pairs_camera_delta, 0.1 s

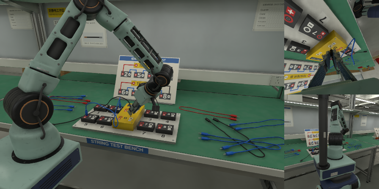R -46 78 896, -45 54 71, -71 27 -65, 12. Base. Camera 1357, -1 -93 -37

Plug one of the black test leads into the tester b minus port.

position x=+0 y=+6 z=+1 rotation rx=+0.1 ry=+0.0 rz=+0.1 grip=-5
